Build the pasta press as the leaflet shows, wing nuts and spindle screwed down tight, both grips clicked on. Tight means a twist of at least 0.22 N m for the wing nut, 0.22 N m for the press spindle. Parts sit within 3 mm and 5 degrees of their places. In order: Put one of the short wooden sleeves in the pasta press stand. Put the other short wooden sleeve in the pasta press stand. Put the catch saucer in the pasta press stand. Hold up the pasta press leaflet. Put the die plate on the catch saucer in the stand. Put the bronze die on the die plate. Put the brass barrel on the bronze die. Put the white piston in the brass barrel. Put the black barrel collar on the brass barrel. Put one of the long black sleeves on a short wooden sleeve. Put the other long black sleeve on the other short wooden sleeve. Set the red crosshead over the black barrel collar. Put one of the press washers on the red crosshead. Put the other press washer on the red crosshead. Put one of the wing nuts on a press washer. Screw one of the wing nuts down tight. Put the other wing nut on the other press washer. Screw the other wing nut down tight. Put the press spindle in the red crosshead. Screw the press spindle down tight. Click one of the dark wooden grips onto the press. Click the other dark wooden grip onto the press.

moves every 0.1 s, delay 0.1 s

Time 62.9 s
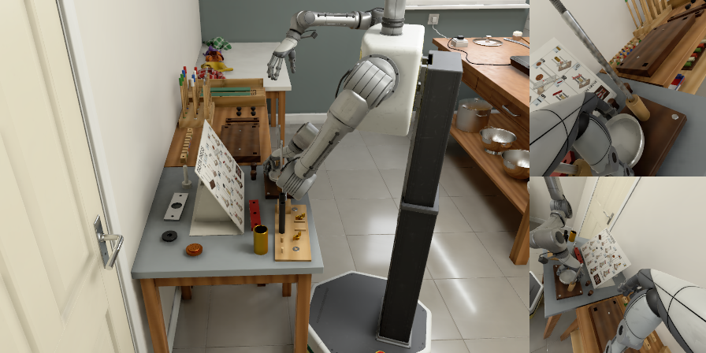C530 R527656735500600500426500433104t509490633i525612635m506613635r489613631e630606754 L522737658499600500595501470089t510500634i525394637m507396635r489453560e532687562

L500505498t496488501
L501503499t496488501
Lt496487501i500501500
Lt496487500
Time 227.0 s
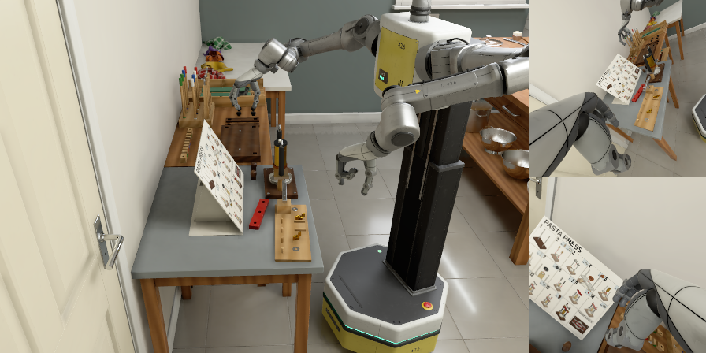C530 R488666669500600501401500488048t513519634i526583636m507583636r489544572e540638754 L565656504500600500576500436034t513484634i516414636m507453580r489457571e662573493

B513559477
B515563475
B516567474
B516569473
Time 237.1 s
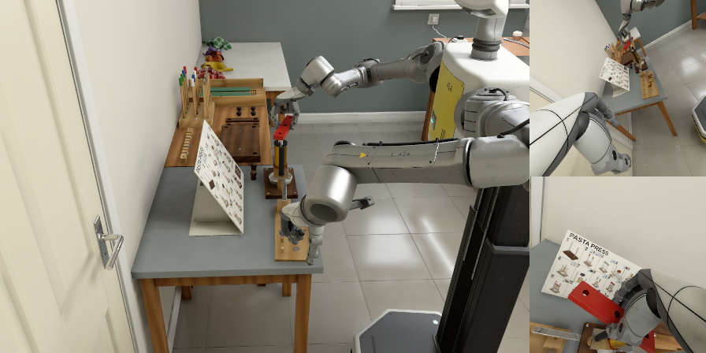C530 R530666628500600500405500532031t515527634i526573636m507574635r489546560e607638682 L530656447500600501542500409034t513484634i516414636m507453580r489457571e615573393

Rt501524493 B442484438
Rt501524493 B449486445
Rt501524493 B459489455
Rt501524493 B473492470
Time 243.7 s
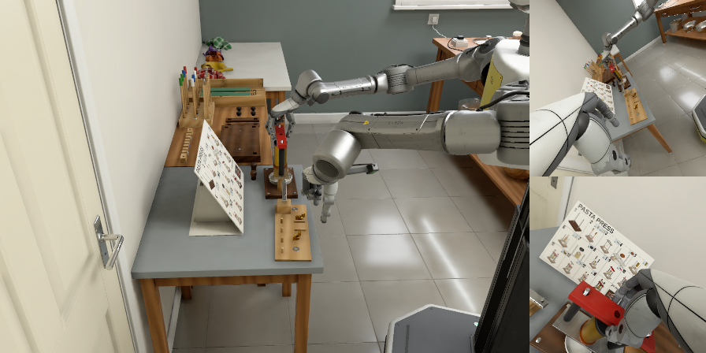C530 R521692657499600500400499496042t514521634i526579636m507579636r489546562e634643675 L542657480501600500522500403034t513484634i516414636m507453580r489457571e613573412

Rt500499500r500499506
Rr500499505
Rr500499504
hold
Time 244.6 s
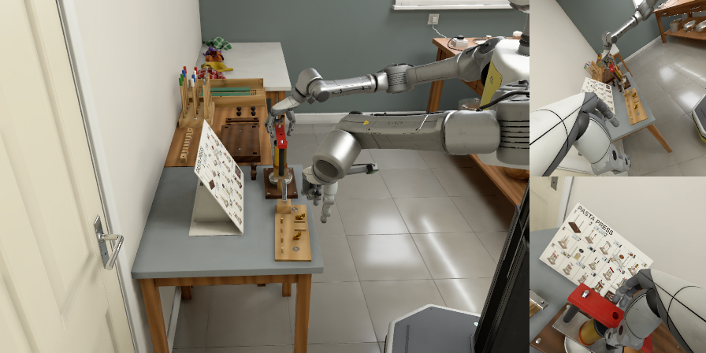C530 R521689657499600500400499496047t513519634i526582636m507582636r489544571e634641675 L542657480501600500522500403034t513484634i516414636m507453580r489457571e613573412

R501476501
R502483500
R502491501
hold
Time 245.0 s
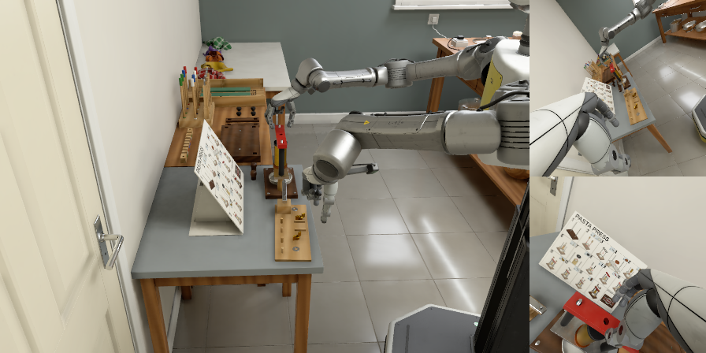C530 R521680657499600500400499496047t513519634i526582636m507582636r489544571e634637677 L542657480501600500522500403034t513484634i516414636m507453580r489457571e613573412

hold
hold
R501499500t500499500i499502500m500499499
Rt499493501i498509502m499489495
Rt497483501i495520501m498475478
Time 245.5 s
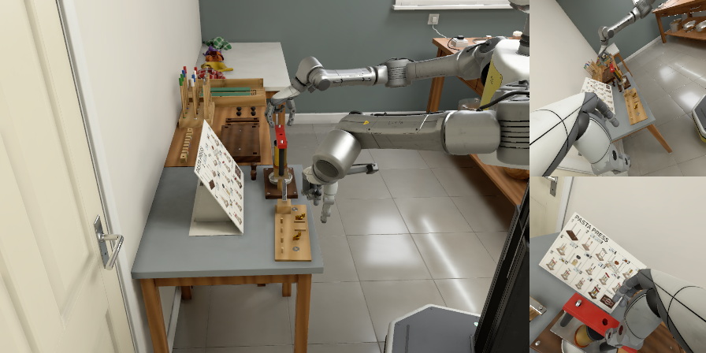C530 R521679657499600500400499496047t513519634i525583636m507581635r489544571e634637677 L542657480501600500522500403034t513484634i516414636m507453580r489457571e613573412

Rt496475499i494525499m499468458
Rt496478498i493520497m501477452
Rm501490471
hold
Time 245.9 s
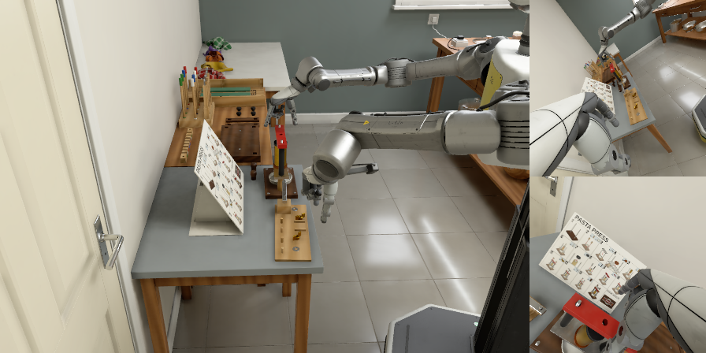C530 R521679657499600500400499496070t509493634i518611635m506547588r489544571e634637677 L542657480501600500522500403034t513484634i516414636m507453580r489457571e613573412

Rm500500496
Rt500499500
R502499494500499500500t501505501i499496501
R503499482500498500500t501509501i499493501
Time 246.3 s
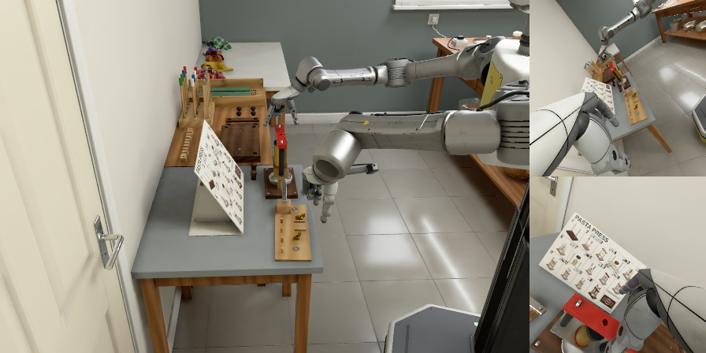C530 R521679657499600500400499496073t509490633i517611635m506547581r489544571e634637677 L542657480501600500522500403034t513484634i516414636m507453580r489457571e613573412

R505499467500495500500t502511500i500490500
R506499455500493500500t501508500i500493499e492503492
R507499447500491500500
R508499443500490500500t501502499i500496499
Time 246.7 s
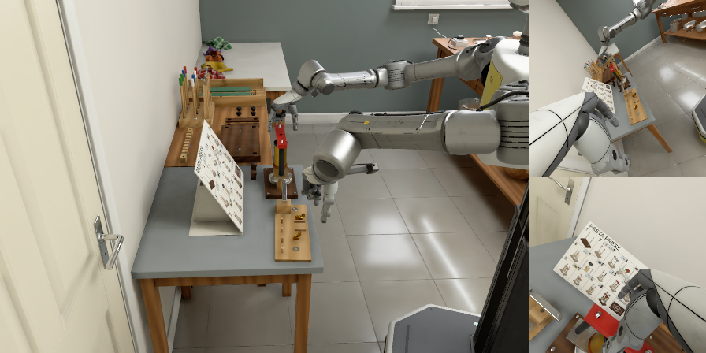C530 R523679642499600500401499488054t511502635i516598636m506547581r489544571e632639675 L542657480501600500522500403034t513484634i516414636m507453580r489457571e613573412

R508499442500489499500t501505499i500493496
R507499443500489499500t502509496i500490493
R507499443499488500500t503510493i500490491
R508500443499488500500t503510490i500490492
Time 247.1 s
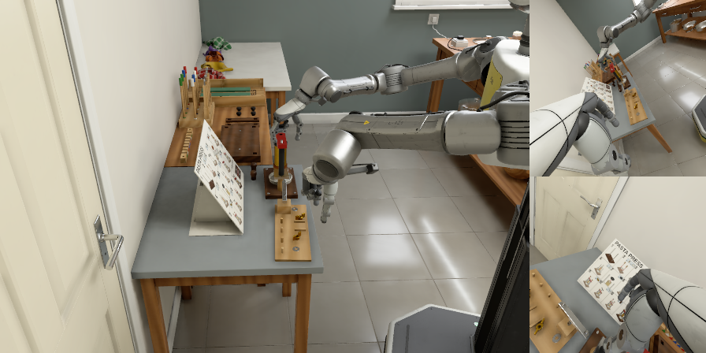C530 R525679618500600501404500473042t512509632i516589630m506547581r489544571e627641669 L542657480501600500522500403034t513484634i516414636m507453580r489457571e613573412

R508500443500488500500t502510492i500490495
R507501443500488500500t502510495i500496498
R507506444499488500500t501508498i500498499
R507513446499488500500t500502501i500498499
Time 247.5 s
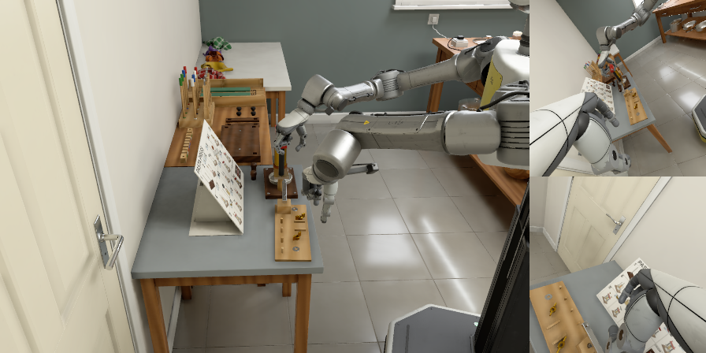C530 R528680594500600501410500457025t515522623i517579624m506547581r489544571e621643660 L542657480501600500522500403034t513484634i516414636m507453580r489457571e613573412

R507523450500488500500t499497504i501494499m500500498r500500499e487509473
R506531455500488500500t499493501i500499500m500500499r500499500e490511473
R506539461499488500500t500498498i500499500e494515473
R505545468499489500500t501502497m500500501r500500501e498518474
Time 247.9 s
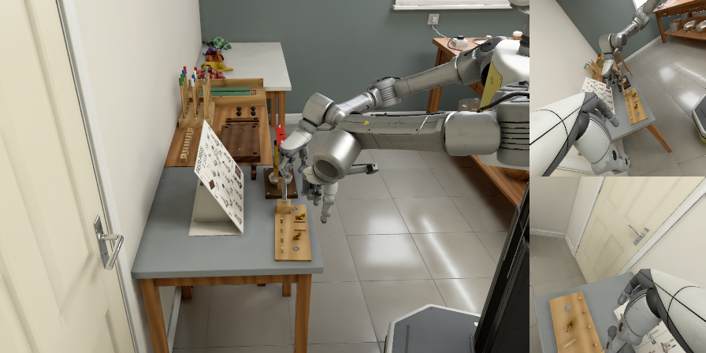C530 R530691574500600501419501442026t514519625i517576623m506547579r489543571e616647650 L542657480501600500522500403034t513484634i516414636m507453580r489457571e613573412

R505550473499489501500e499518474
R504552476499489501500t501504499
R504552477499489501500t500504499i500496499r500500499
R504552477500490500500t501510498i502490497m500500497r500500497
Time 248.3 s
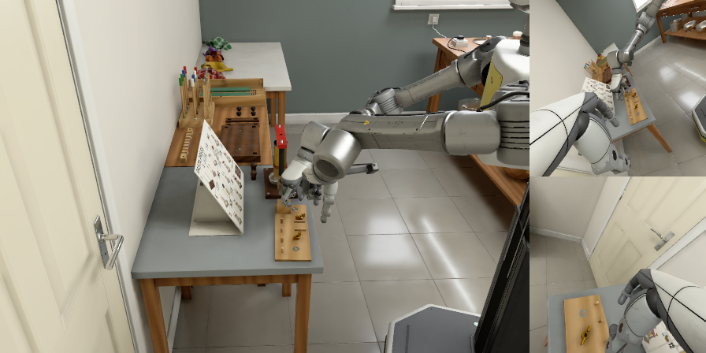C530 R531711562500600500429500429023t515523622i517576623m506547580r489543572e615654639 L542657480501600500522500403034t513484634i516414636m507453580r489457571e613573412

R504551477500491500500t500502500i500501500m501500500r499500500
R504549478500493501500m500500501r500500501
R504542484500495501500i499506502m500500502
R503532491
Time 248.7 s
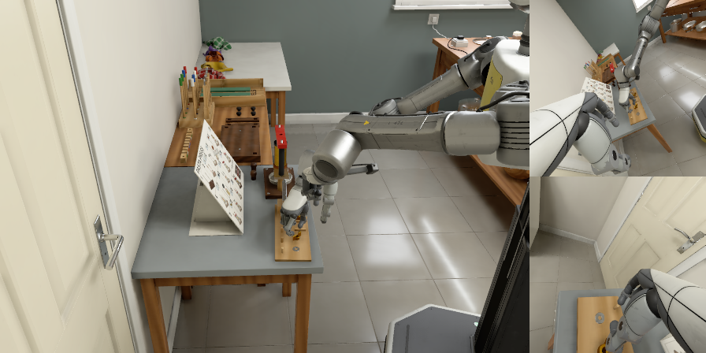C530 R532733552501600500438501421019t516526622i517575623m507547580r489543571e615659626 L542657479501600500522500403034t513484634i516414636m507453580r489457571e613573412

R502519497
R502508500
hold
hold
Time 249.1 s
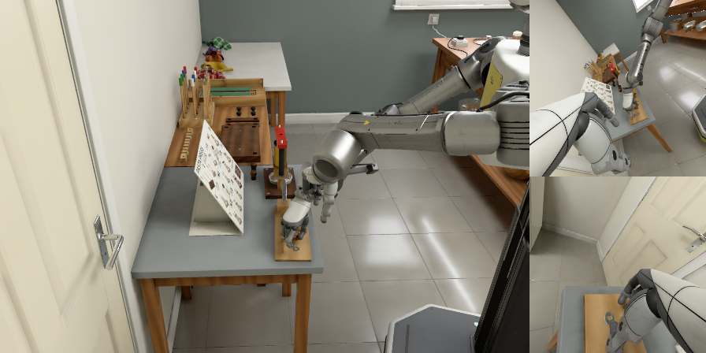C530 R533740551500600500439500421020t516526622i517576623m507547580r489543571e615662619 L542657480501600500522500403034t513484634i516414636m507453580r489457571e613573412

hold
R501507501
R501515501
R501517501
R501512501
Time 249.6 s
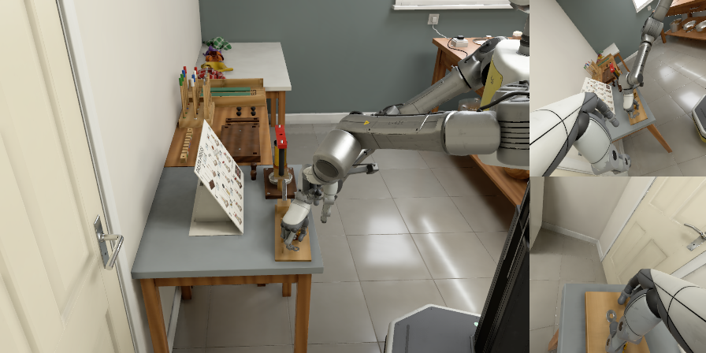C530 R533743551500600500439501421020t516526622i517576623m507547580r489543571e616663617 L542657480501600500522500403034t513484634i516414636m507453580r489457571e613573412

R501506501500500501500
hold
hold
hold
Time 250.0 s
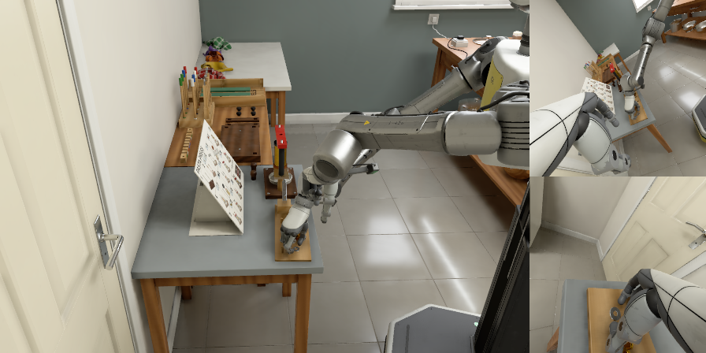C530 R532746551500600500439500421020t516525622i518576623m507547580r489543571e616663614 L542656479500600500522500403034t513484634i516414636m507453580r489457571e613573412

Rt500501500i499500501
Rt501505500i500496501
hold
hold
Rt501504501i501496501
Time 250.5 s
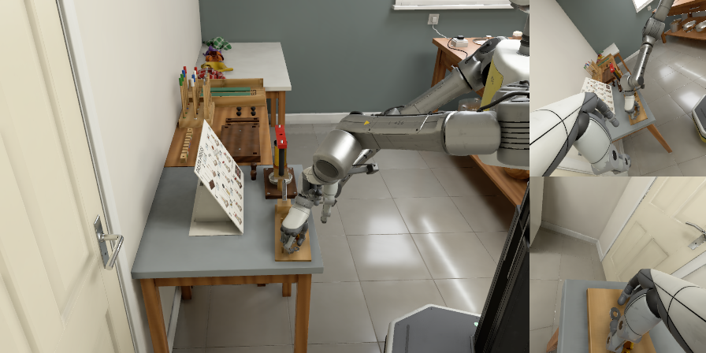C530 R532746551499600500439500421015t516529622i517574623m507547580r489543571e616663614 L542657479501600501522500403034t513484634i516414636m507453580r489457571e613573412

Rt501504501i501496501
Rt501504500i501496500
Rt501505500i500495500
Rt501505500
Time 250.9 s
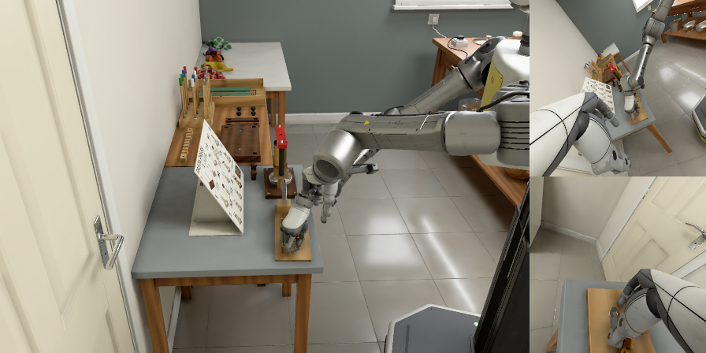C530 R532746551499600500439499421009t517533622i518571623m507547580r489543571e616663614 L542657480501600500522500403034t513484634i516414636m507453580r489457571e613573412

Rt501505500i500496501
Rt500501500i500501501
Rt500503499i500498499m500500499r500500499
Rt500505498i500496498m500500496r500500497
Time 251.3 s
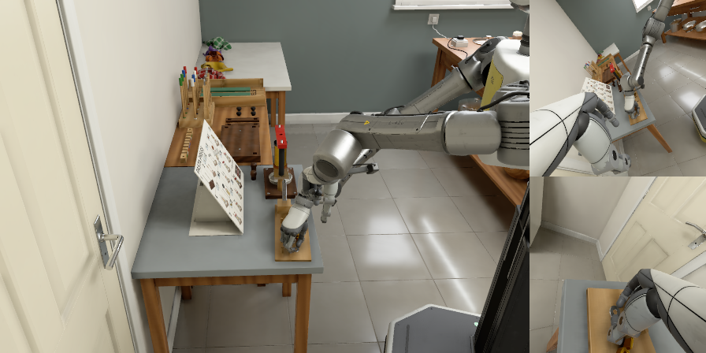C530 R532746551500600500439500421005t517537623i518569623m507547580r489543571e616663614 L542656480500600500522500403034t513484634i516414636m507453580r489457571e613573412

R502495502t500504498
R502488502i501495499m500500496r500500497
R501477505500501500500t500504499i501496499m500500497r500500497
R501469509499502500500t500502499i500497499m500500497r500500497
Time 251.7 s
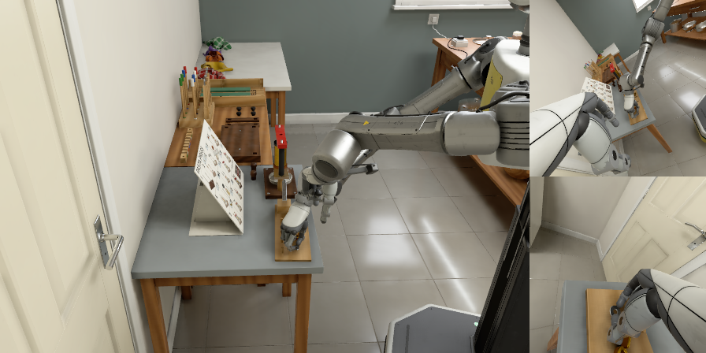C530 R532744551500600500439500421005t517537622i518569623m507547576r489543568e616663616 L541657480501600501522500403034t513484634i516414636m507453580r489457571e613573412

R501459514500504500500i500497499r500501497e497490529
R500451517500506500500e497487532
R499446520500508500500t500503499
R499446521500509500500t500504499i501496498m500501499
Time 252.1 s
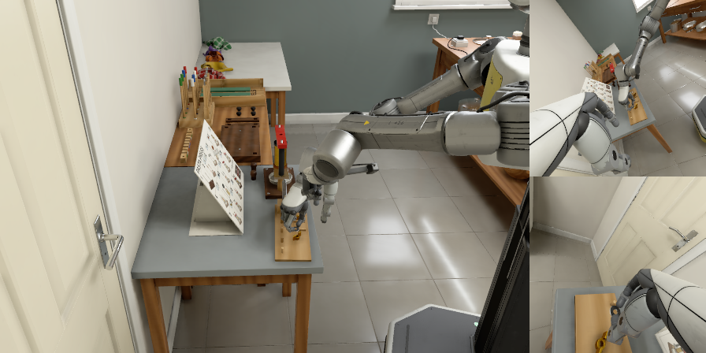C530 R532726557499600500434500425005t517536622i518569623m507547573r489544565e616660629 L542656480501600501522500403034t513484634i516414636m507453580r489457571e613573412

R498445521500510500500r500501499
R498445521500510499500t500505499i501495498m500501498
R498446523500510499500t500505499m500500498r500501498
R498449527500510500500t500505499m500500498
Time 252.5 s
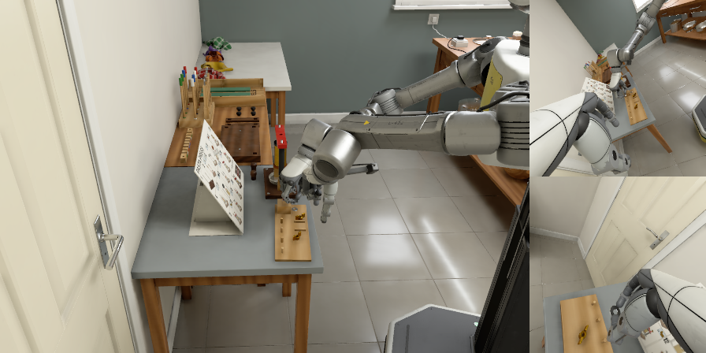C530 R531704566499600500424500435006t517536622i518568623m507548572r489545564e616655640 L542657480501600501522500403034t513484634i516414636m507453580r489457571e613573412

R497454534500510500500t500505498
R497461542500511499500
R496471549500511499500e506483527
R495480553500510500500e509486527
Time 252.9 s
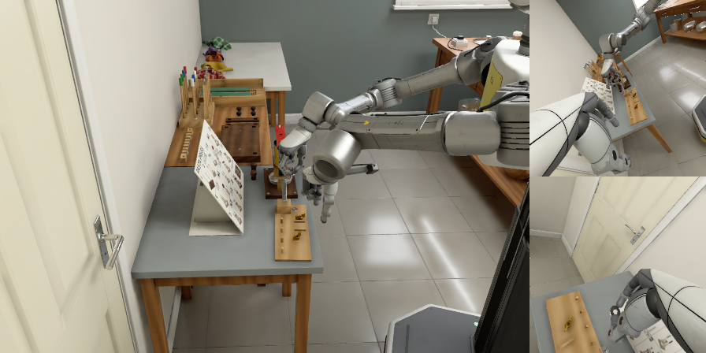C530 R529687580500600500415500448006t517536622i518568623m507548570r489546562e617648650 L542657480501600501522500403034t513484634i516414636m507453580r489457571e613573412

R495489556500510500500t500504499i500496499e512490525
R495496557500510500500t500503499i500497499m500500501r500500501
R495498558500510500500t500503499m500500502
R495500558500510500500t500503499r500499502
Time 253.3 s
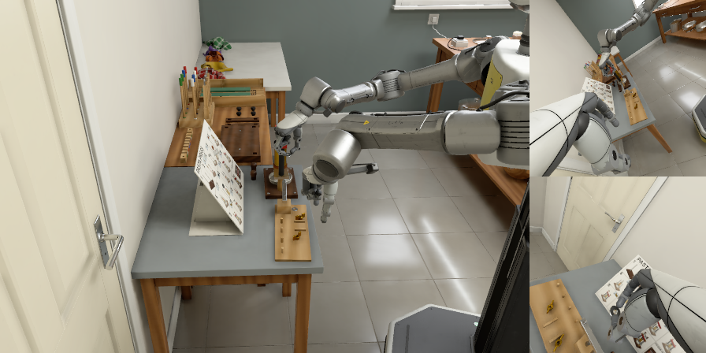C530 R526683603499600500408499460005t517536622i518568623m507548571r489546563e622644661 L542657480501600501522500403034t513484634i516414636m507453580r489457571e613573412

R495499557500510500500t500503499m500500502
R495500557501509500500
R495499555501508500500
R496500552501507500500
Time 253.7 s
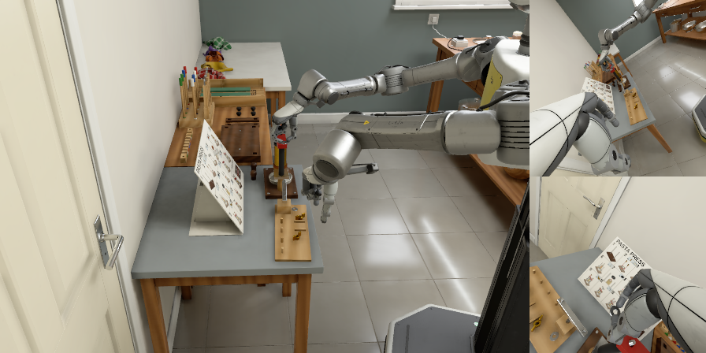C530 R523683627500600500404500473005t517536622i518568623m507548573r489545564e628642669 L542657480501600500522500403034t513484634i516414636m507453580r489457571e613573412

R497504537500505500500
R499509521
R501508508
R501503503
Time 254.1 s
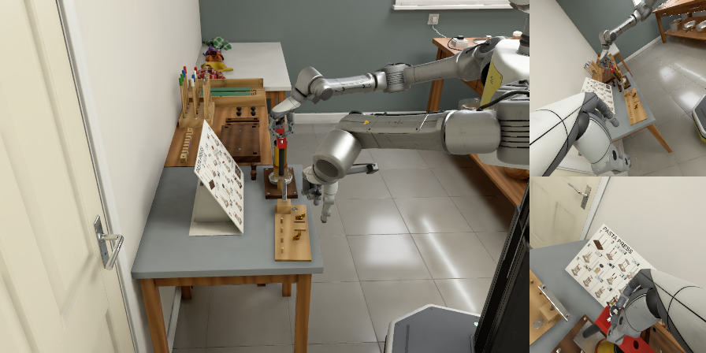C530 R522685640500600500402500479005t517536622i518568623m507548573r489545564e631640673 L542657480501600500522500403034t513484634i516414636m507453580r489457571e613573412

hold
hold
R503500501499500502500
R503502501498500502500
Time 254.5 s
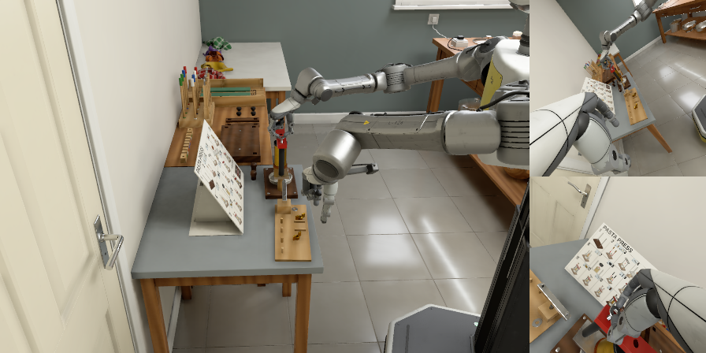C530 R522686641500600500402500479005t517536622i518568623m507548573r489545564e631641673 L542657479501600500522500403034t513484634i516414636m507453580r489457571e613573412

R504503502497500502500
R503502502497500502500
R502504502
R501507501
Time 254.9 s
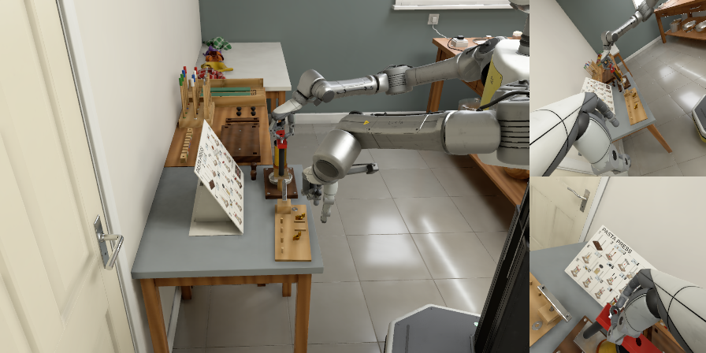C530 R522687641497600496402496479005t517536622i518568623m507548573r489545564e633643674 L542657480501600500522500403034t513484634i516414636m507453580r489457571e613573412

R501509500
R502508500
R502505501
hold
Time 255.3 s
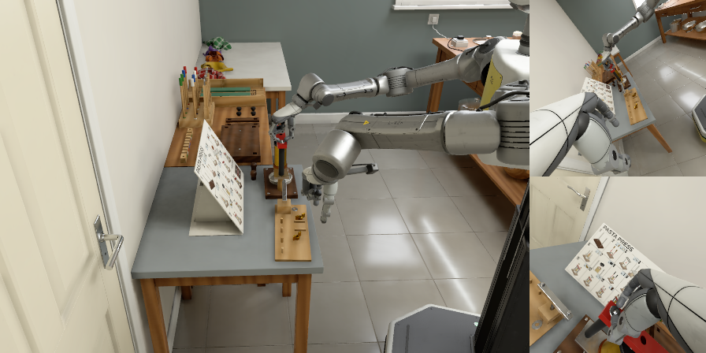C530 R522691641497600496402496479005t517536622i518568623m507548573r489545564e634644673 L542657480501600500522500403034t513484634i516414636m507453580r489457571e613573412

hold
hold
Rt500501500i501498499
Rt500501500i500499500
Rt500499500i500501500
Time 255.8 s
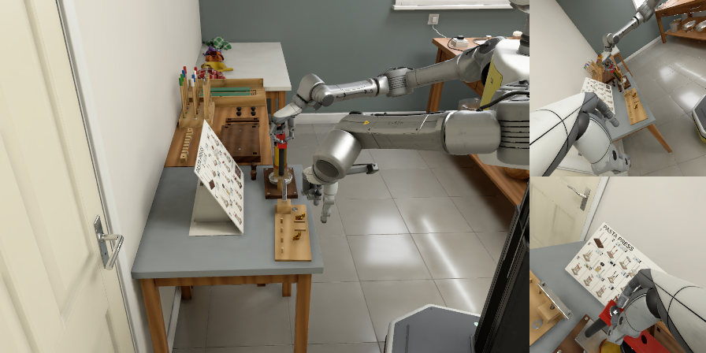C530 R522691641497600496402496479005t517537622i518569623m507548573r489545564e634645673 L542657480501600500522500403034t513484634i516414636m507453580r489457571e613573412

hold
Rt500498500i500502500
Rt500498500i500502500
Rt499493500i499505500
Rt498487500i499508500m500499503r500499503
